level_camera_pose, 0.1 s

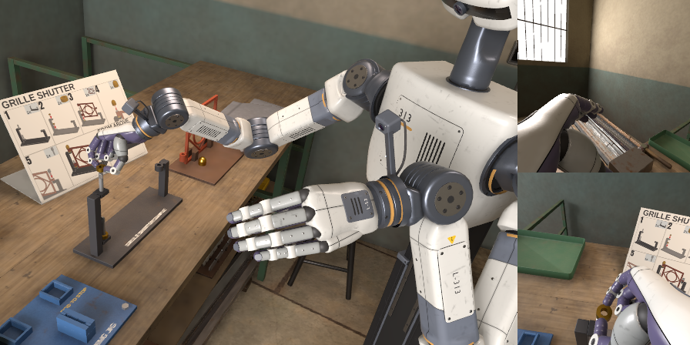R -287 576 888, -26 87 -43, -85 0 52, 9, tips 18 29 105, 18 62 108, 6 44 67, -10 42 59, -21 40 54. L 52 341 458, -78 58 23, 54 42 73, 96, tips 15 12 123, 21 -106 124, 4 -106 125, -13 -107 122, -28 -104 102. Camera 811, 7 51 86, 99 -14 0
R428644472474587457415500552009t500500500i500500500m500500500r500500500l500500500 L513585365422558523554542573096t500500500i500500500m500500500r500500500l500500500

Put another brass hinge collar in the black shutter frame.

R428646471474587457415500552007t500501499i500497499
